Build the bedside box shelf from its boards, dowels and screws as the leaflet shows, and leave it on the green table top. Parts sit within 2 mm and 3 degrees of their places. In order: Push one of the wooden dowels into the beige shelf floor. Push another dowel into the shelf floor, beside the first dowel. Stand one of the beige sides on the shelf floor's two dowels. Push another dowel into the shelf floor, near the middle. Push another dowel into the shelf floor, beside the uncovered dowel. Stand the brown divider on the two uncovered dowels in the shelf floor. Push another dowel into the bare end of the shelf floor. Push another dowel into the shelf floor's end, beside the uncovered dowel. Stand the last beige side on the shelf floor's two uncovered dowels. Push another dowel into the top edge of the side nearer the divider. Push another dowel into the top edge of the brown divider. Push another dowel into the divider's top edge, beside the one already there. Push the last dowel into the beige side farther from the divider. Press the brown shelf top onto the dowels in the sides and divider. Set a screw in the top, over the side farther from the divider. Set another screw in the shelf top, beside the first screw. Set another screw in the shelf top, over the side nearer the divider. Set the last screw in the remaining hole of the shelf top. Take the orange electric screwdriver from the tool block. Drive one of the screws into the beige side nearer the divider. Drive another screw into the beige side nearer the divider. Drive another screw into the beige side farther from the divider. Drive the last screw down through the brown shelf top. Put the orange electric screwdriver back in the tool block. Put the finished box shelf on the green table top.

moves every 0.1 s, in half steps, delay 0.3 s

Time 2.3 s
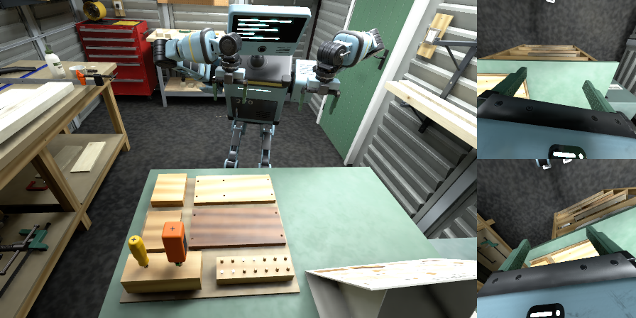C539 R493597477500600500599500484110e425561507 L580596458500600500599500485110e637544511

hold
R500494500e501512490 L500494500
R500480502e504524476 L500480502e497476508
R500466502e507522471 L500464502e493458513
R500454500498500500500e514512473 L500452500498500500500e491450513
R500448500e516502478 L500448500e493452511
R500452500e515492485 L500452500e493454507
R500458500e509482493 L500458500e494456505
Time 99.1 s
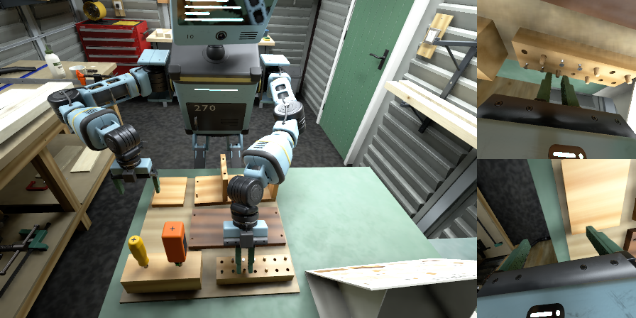C539 R419644389500600500600500506110e357588434 L509647322503585447600500506019e544583418

hold
hold
hold
hold
hold
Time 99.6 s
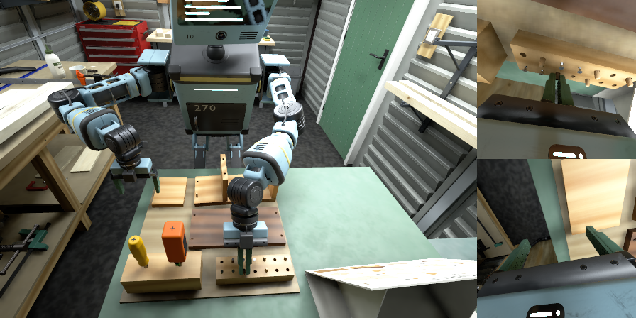C539 R419644389500600500600500506110e357588434 L509648322503585447600500506006e543584418

L500476502
L499452506
L487434529
L473432557e541426508
L465432580e541424510
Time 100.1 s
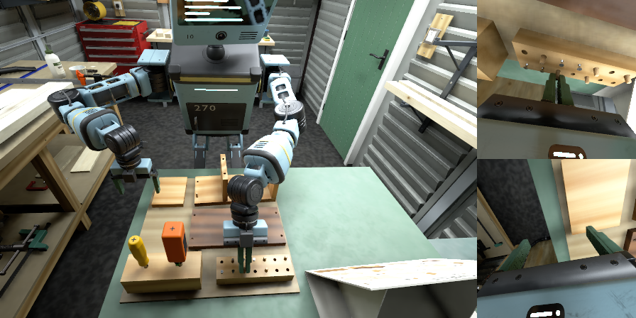C539 R419644389500600500600500506110e357588434 L509644323503585447600500506006e544583418

L456440594e535432513
L453446597e524438516
L455448597e514440517
L455446599
L453448599
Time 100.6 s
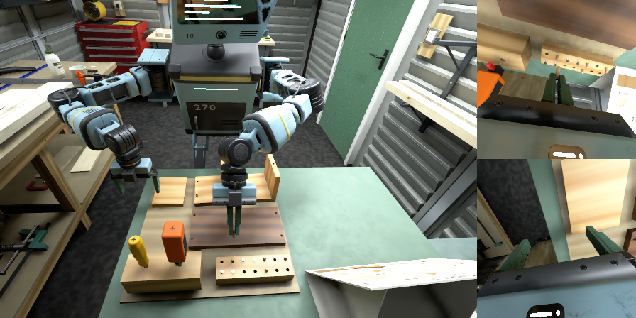C539 R419644389500600500600500506110e357587434 L499626341503584446600501506006e554565420

L453470599
L451500599
L451532597
L453554595
L456564592e451512490
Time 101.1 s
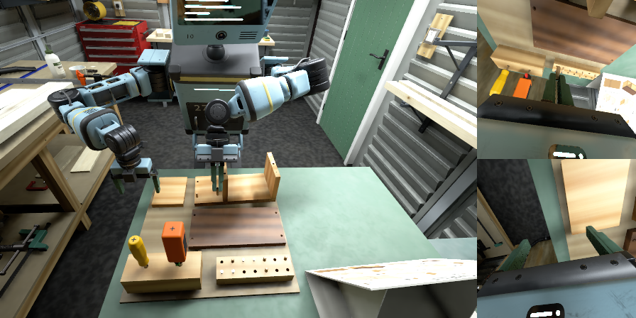C539 R419644389500600500600500506110e357587434 L486615368503584446600501506006e555551424

L456566590500500498500e443512491
L454566591
L456564590
L461560582
L468554567
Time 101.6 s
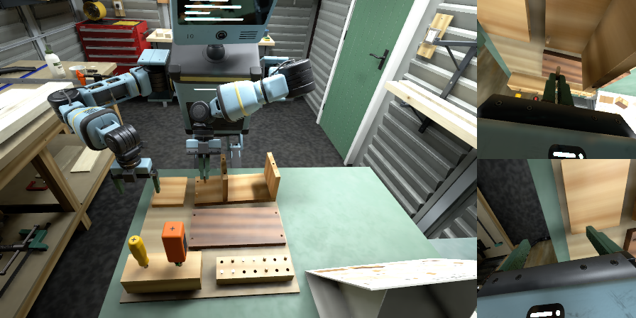C539 R419644389500600500600500506110e357587434 L473630393503584446600500506006e544552423

L478542542
L488532521
L497520508
hold
hold
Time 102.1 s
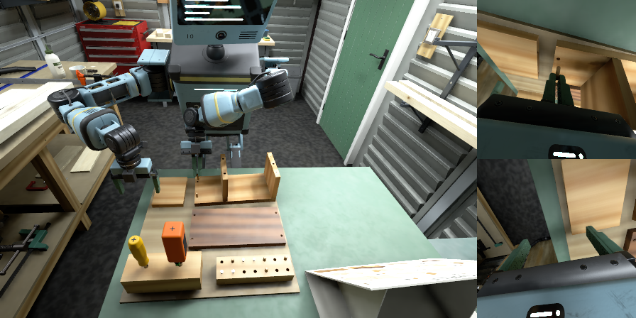C539 R419644389500600500600500506110e357587434 L464644411503584446600500506006e528560421

hold
L498502502
L496504502
L496506500
L498508496
L500510496
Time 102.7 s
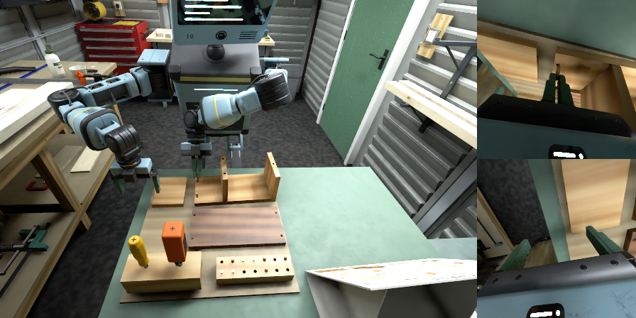C539 R419644389500600500600500506110e357587434 L464646411503584447600500506006e527562421

L500512500
L500512500
L500512500
L500510498
L500508498500500500513
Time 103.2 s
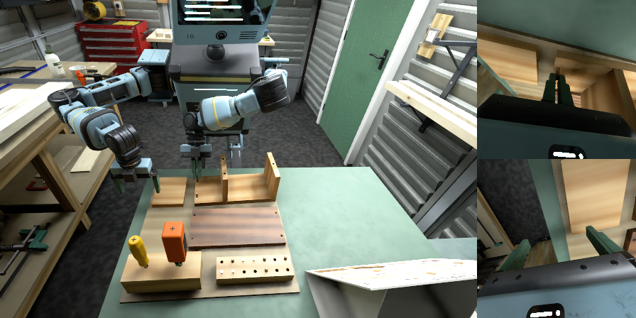C539 R419644389500600500600500506110e357587434 L464649411503584447600500506006e526564421

hold
hold
hold
L500496500502500500500
L498480500510500501500
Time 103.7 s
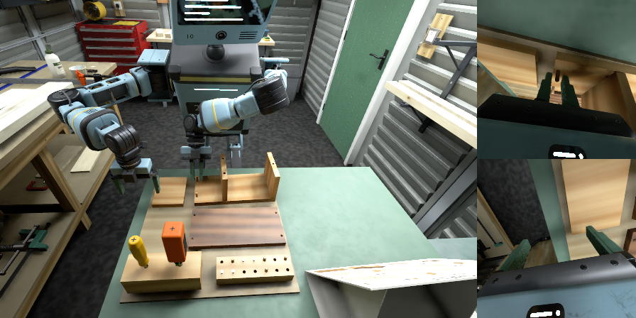C539 R419644389500600500600500506110e357587434 L464650411503584446600500506019e526565420

L494464501522500502500
L490474503542500502500
L486492503558500503500
L486500503561500504500
L486500503555500503500
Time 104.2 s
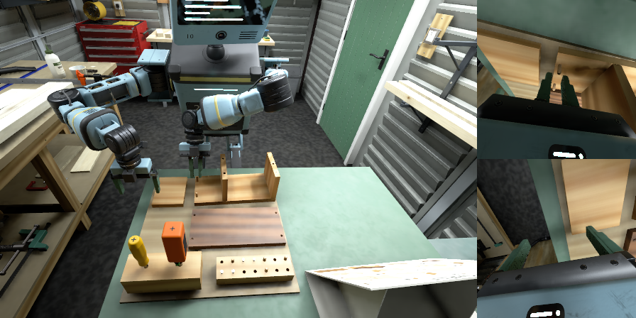C539 R419644389500600500600500506110e357587434 L463645411502590457600500506019e529563420

L492504505532500501500
L498512502510500501500
L500516500
L500518500500500500500
L500516500
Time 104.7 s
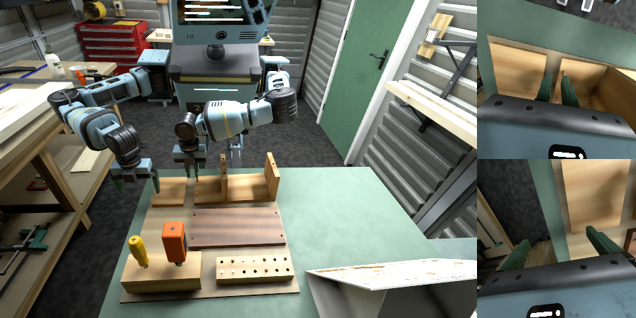C539 R419644389500600500600500506110e357587434 L460646412500600500600500506019e535572418

L500516500
hold
L500514500
L500502500
L502488498
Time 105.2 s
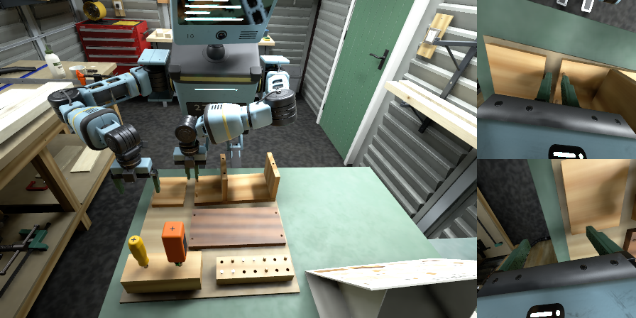C539 R419644389500600500600500506110e357587434 L460648412500600500600500506019e535574418

L501472488
L502462480
L501474484
hold
hold
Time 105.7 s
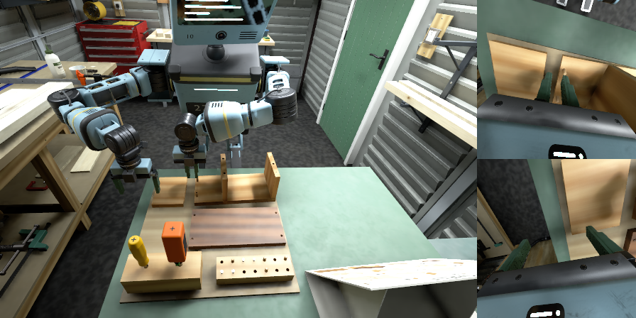C539 R419644389500600500600500506110e357587434 L460644410500600500600500506019e535572418

L500500500
L502496500500500500517
L508482499498496504500
R504500500 L516466501495490511500e540472502
R526502502 L528444501492484519500
R553506503 L538428502488478525500
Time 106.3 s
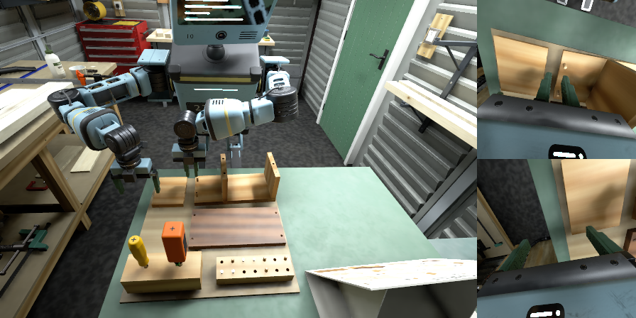C539 R419644389500600500600500506110e357587434 L461642409500600500600500506028e536571418

R579510505 L542426502488476525500
R591512506 L538432502490478523500
R575518503 L528448501492482519500
R544520502 L518466500495488513500
R518514500 L508484499
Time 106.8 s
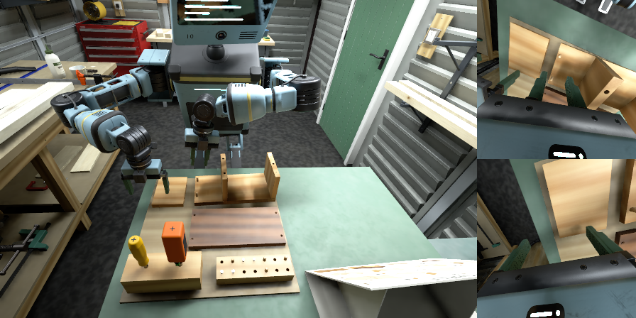C539 R429645389500600500600500506110e363589429 L469626409483598490596519521036e554562421

R504504500
R500500500 L500500500500500500500
hold
L500500500
R500502502
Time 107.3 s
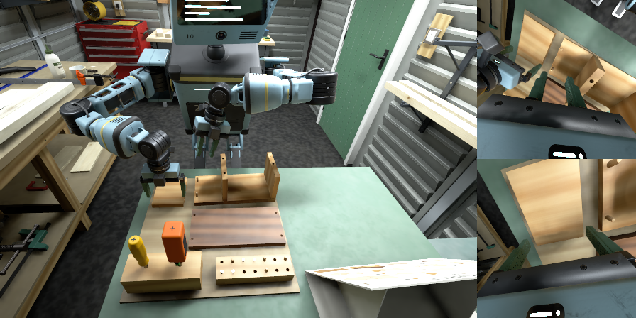C539 R440648390500600500600500506110e371592423 L473618409475595484591529529036e564559424

R498510504498502496500
R499518508497500492500
R499520506499500492500
R498518502501500492500
R500514500
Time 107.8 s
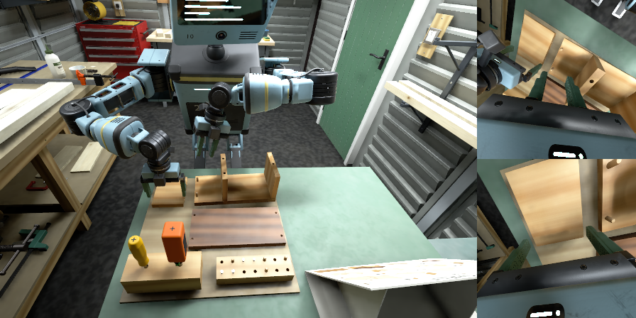C539 R440649390501600499600499506110e370592424 L473618409474595484591529529036e564559424

R502510500
R504506500
R506504499
R504504500498500504500
R502506500499500510500
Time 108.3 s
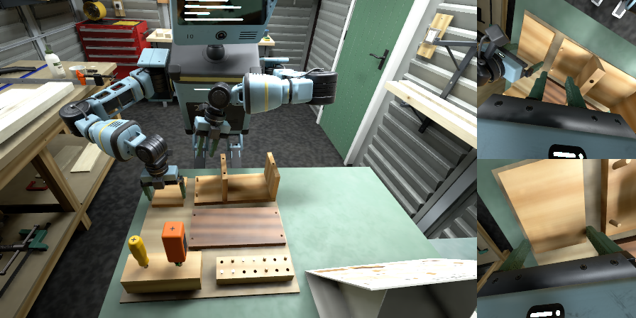C539 R440653391506600500600494506110e368595426 L473618409475595484591529529036e564559424

R500508500499500510500
R500514500501500508500
R498516500e508498495
R498518500
R498512500
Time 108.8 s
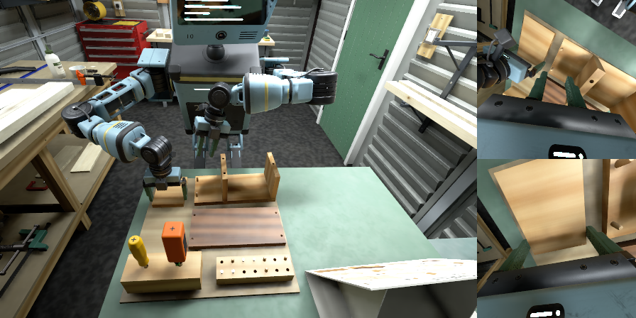C539 R441655391501600499600499506110e371595424 L473618409475595484591529529036e564559424

hold
hold
R500502500500500500460
R500502500500500500490
R500502500500500500490
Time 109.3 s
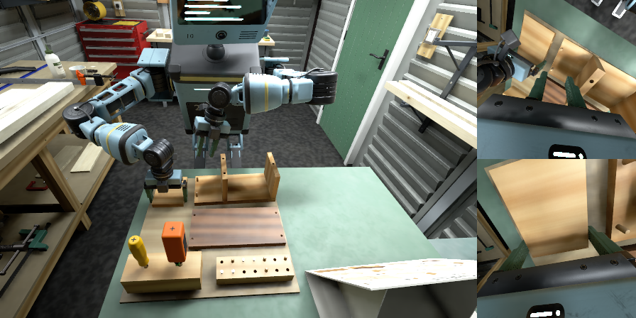C539 R441657391499600499600501506110e372595424 L473618409475595484591529529036e564558424

R500502500500500500490
R500500500
R502482502500504500500 L504494500498498502500
R504458504504512498500 L508486501499496506500
R513448511511538491500 L512478501497494508500
R522452520523566486500 L516474501497492510500
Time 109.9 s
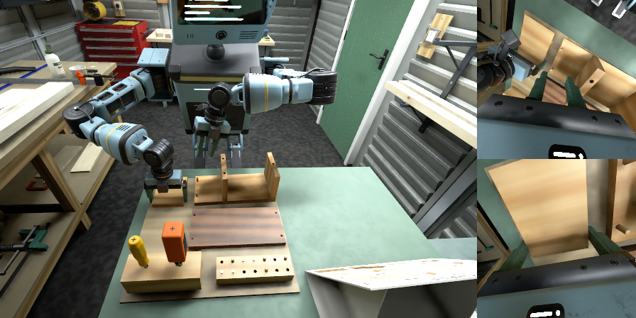C539 R441657391499600499600501506110e372595424 L473618409475595484591529529036e564558424

R528458524529584483500 L520468500497490514500
R532464523532592481500 L524464502498488518500e551488525
R534466525537592485500e487502509 L526458504496486520500e555490529
R533466527541590488500e491500507 L526454504496484520500
R532466525545588492500e491502507 L524460500496484520500
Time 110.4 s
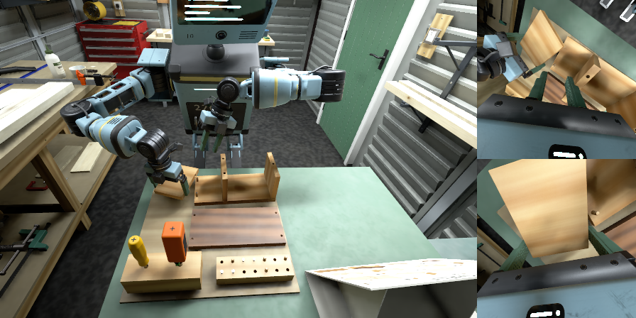C539 R445646395511599511592494461110e371593424 L477612409467592479586538534036e572557427

R530468525554584495500e491504507 L520470494496486518500
R530464523558582497500 L509488491497490514500
R530464523560580500500 L495506490499494508500
R530466523565576504500 L491516493
R530464523569570508500 L491514495
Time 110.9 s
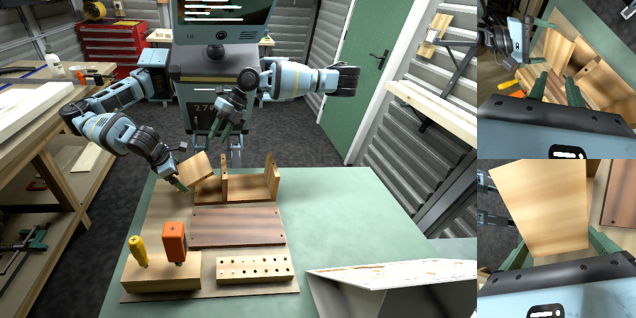C539 R454637402538588528531517406110e368594426 L484601409454584470572555543036e586556434

R530464523569564508500
R528466520565558508500
R519474514553546505500e491496507 L500500500
R513482511536530503500
R507490505518516502500
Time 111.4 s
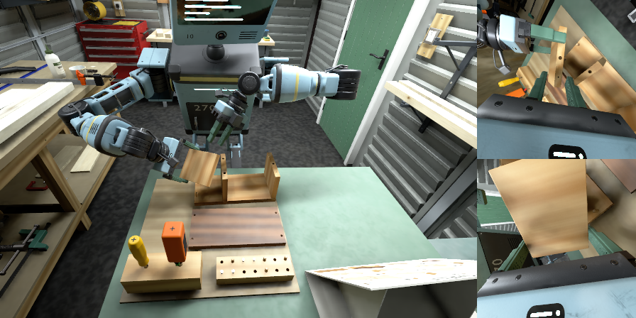C539 R463627408559568543468569435110e366595428 L482603408452582468569558545036e585559434

R502498502506506501500
hold
hold
L487516491
L472538480
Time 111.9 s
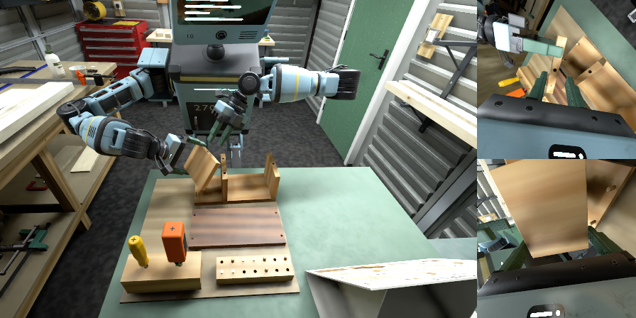C539 R466623411568558545452582468110e364595429 L482603408452582468568558545036e585559434

L457562472
L451576466e451536464
Re500500500 L453576470e451538468
L459568474e460536476
L472550480
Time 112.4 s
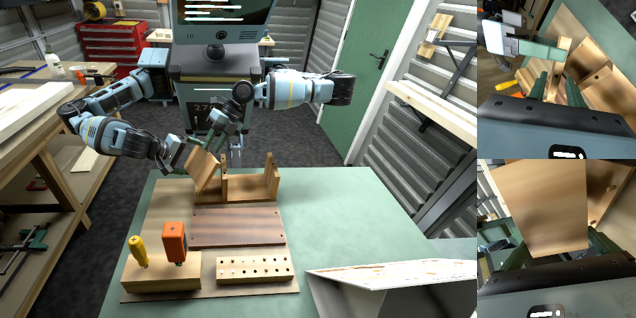C539 R466623411568558545452582468110e364595429 L477611404452582468569557545036e580563429

L483530488
L491514495
hold
hold
L502500502500498500464
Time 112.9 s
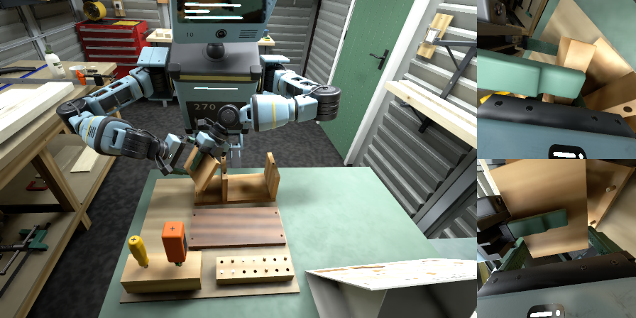C539 R466623411568558545452582468110e364594429 L468627398452582468569557545036e570571423

hold
L500500500
hold
hold
hold
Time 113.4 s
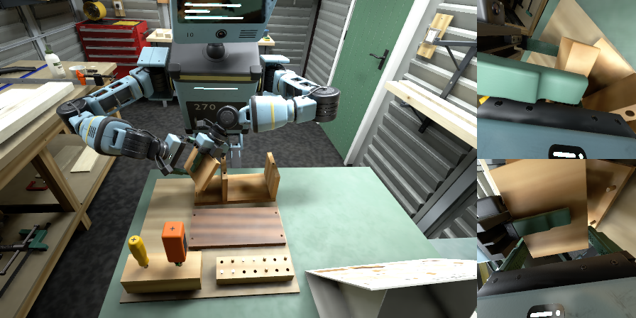C539 R466623411568558545452582468110e364594429 L467627398453582468568557545021e569571423

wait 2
R502500502500500500510
hold
R498498498
R489490493
R479482486
R468472479 L502502502500502500500
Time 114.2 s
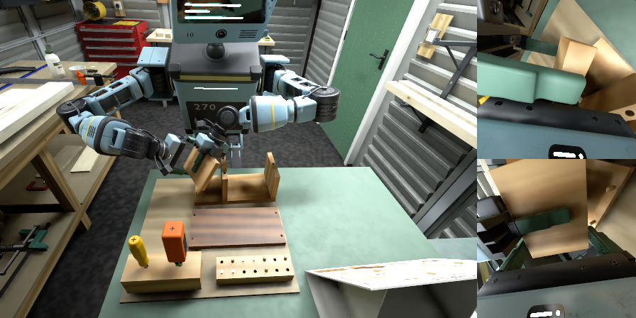C539 R466623411569558545452582468110e364594429 L467627398453582468568557545018e570571423

R455462470
R444452461
R433452454498502502500 L506508503501506492500
R427458445499504506500 L503512506506514481500
R427484428495512516500 L503520512511526467500
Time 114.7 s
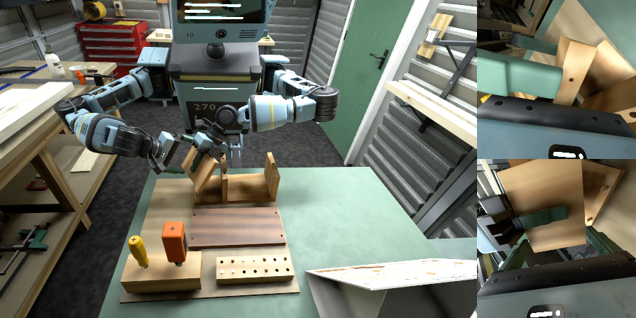C539 R460618407568558545452582468110e362592430 L467627397452582468568558546018e569571423

R438532413489524533500 L506528518516536452500
R445566405486532545500 L508530519519542446500
R447576402484536548500 L508528517521542446500
R447576402484536548500 L507528513516534454500
R447576402484536548500 L505528510509522471500
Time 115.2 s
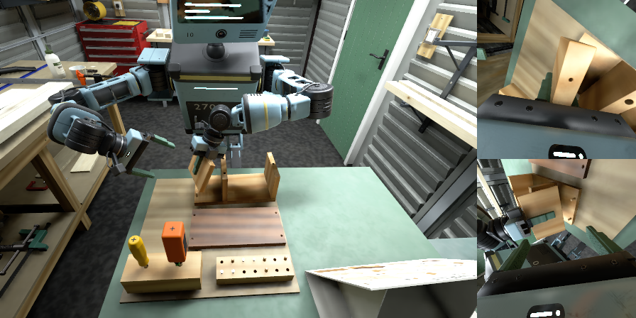C539 R441613389564568535438573470110e360585431 L468632400468593482587536535018e561568421

R452566412484532544500 L505522506505512486500
R461552429487526535500
R474532456490516523500 L500502500
R488516481
R498506496498502504500
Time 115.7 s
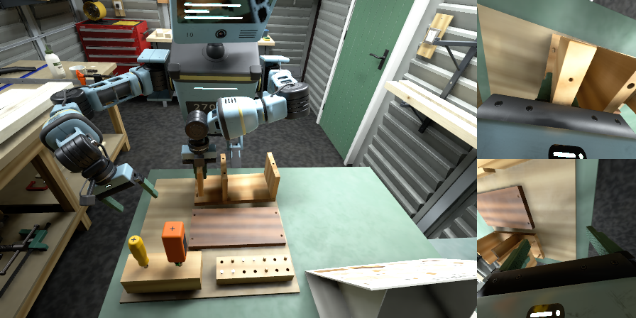C539 R427632364536593508408537488110e367583425 L470640403500600500599500511018e544568419

hold
hold
L482500496502500500500
L465502493
L470510497
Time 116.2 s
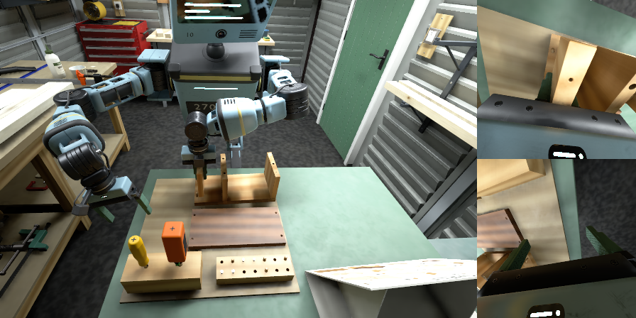C539 R423636358526597502404526494110e370583423 L470640404500600500599500511018e544568419

L486516499
L498516500
L500518500
L500528500
L500534500
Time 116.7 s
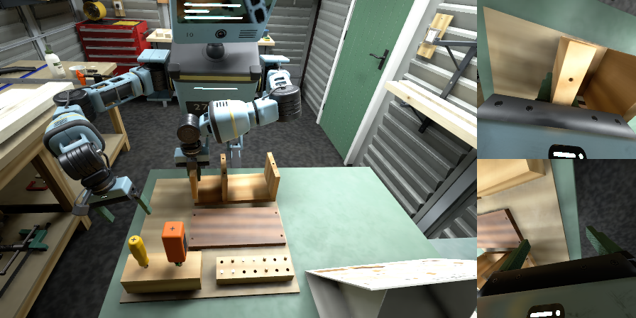C539 R423636358526597502404526494110e370583423 L464642403500600501599499511018e538570418

L502544500
L502552500502500500500
L502554500
L502560500502500500513
L499504494500500500500
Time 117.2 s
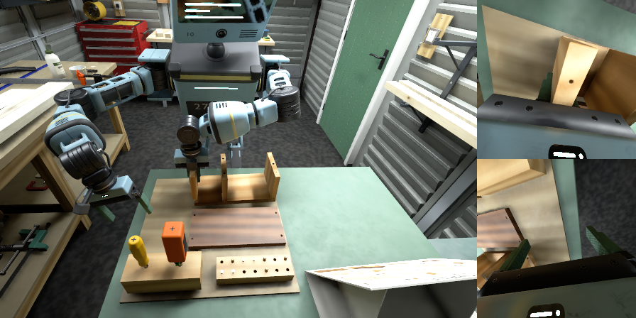C539 R424636358526597501404526494110e370583423 L464643403500600500599500511017e537571418

R500502496
L500504496500500500500
hold
L500504498500500502487
L502502500
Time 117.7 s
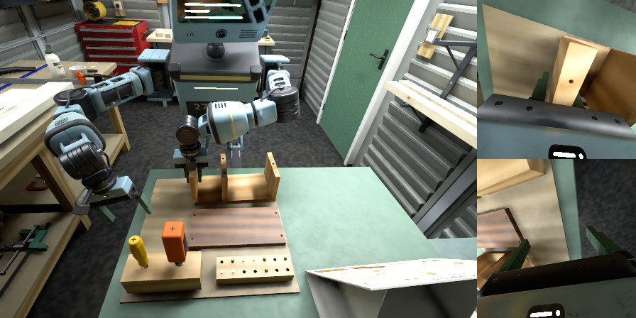C539 R423636358526597501404526494110e370583423 L463643402501600500599500511030e537571418

hold
hold
L500504500500500500491
L500504500500500500491
L500502500500500500491
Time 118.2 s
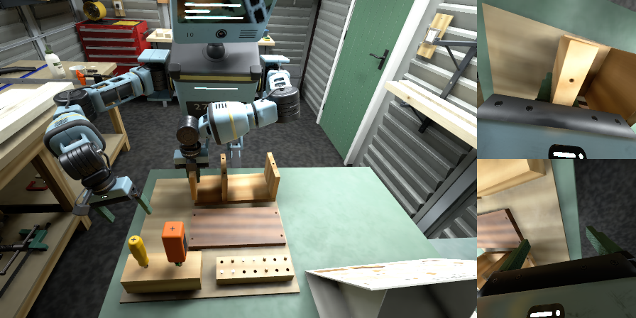C539 R423636358526597501404526494110e370583423 L464643402500600500599500511018e537571418

L500496500
L502490500
L512488503
L525492506
L529494505
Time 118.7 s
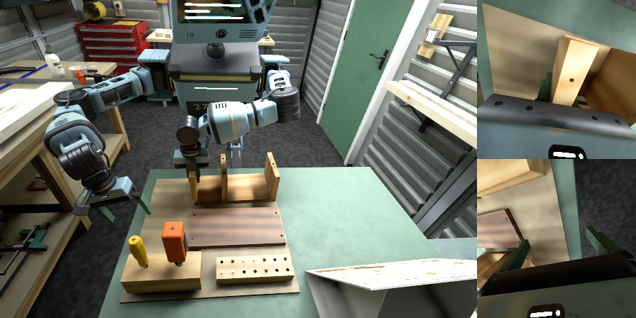C539 R423637358526597502404526494110e370583423 L464643402501600500599499511018e537571418

L526496504
L516498503
hold
hold
L484500497
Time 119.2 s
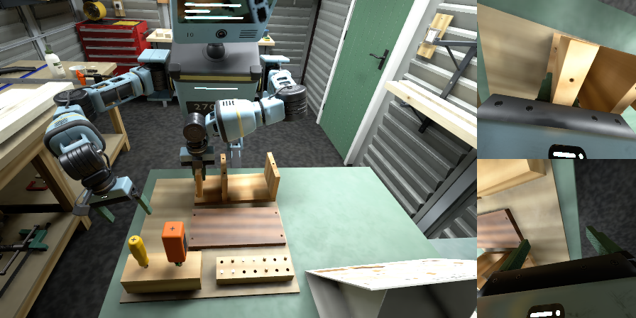C539 R423637358526597502404526494110e370583423 L469641403500600500599500511018e543569418

L470502497502500502500
L474508498
L488512499
L498514498
L500516500
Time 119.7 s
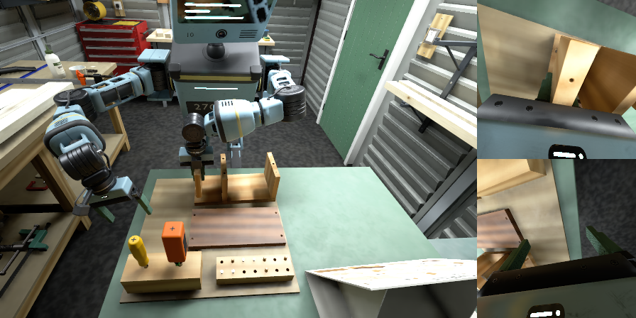C539 R423637358526597502404526494110e370583423 L467641403500600501599500511018e541570418

hold
hold
L500506500500500500500
hold
hold
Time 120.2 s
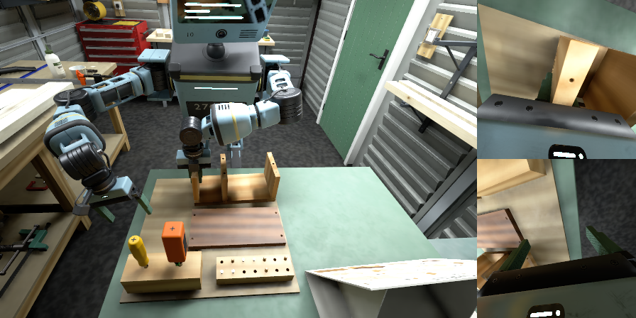C539 R423636358526597501404526494110e370583423 L465644402500600500599500511018e539572418

L500512500
L500522500
L500528500
L500534500
L500538500
L500542500502500500512
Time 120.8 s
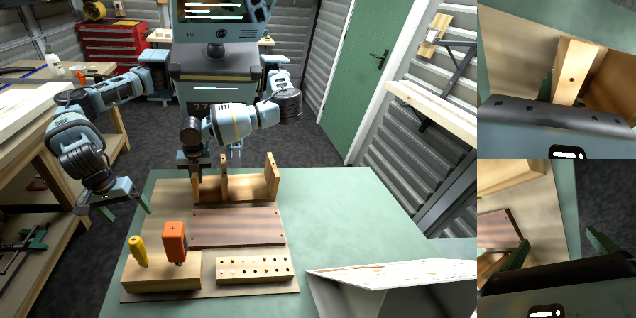C539 R423636358526597501404526494110e370583423 L465644402500600500599500511018e539572418

L500544500
L502546500
L502548500
L502548500
hold
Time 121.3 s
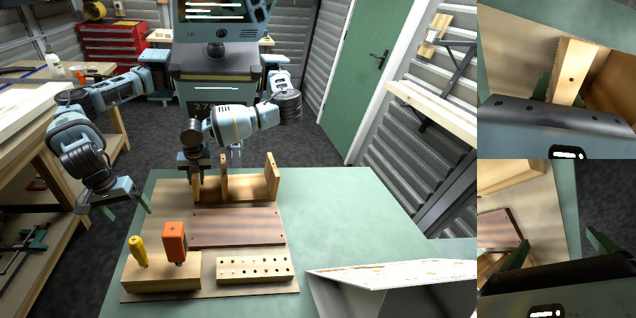C539 R424636358526597501404526494110e370583423 L465646402499600500599501511030e539573418

hold
L504548498498500498500
L503548494492500497500
L505548491489500495500
L503548492
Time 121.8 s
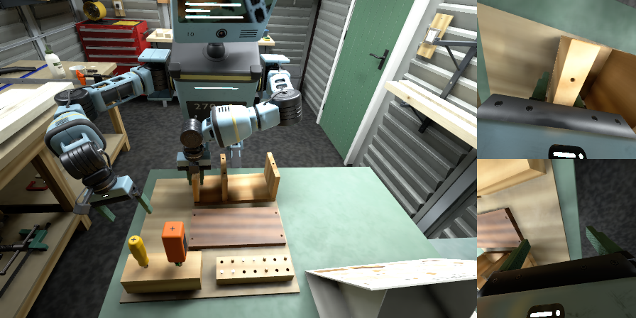C539 R424636358526597501404526494110e370583423 L465646402499600500599501511030e539574418

L504548498502500498500
L503548506510498499500
L503548508514498497500
L501546510516500499500
L503546506508500499500
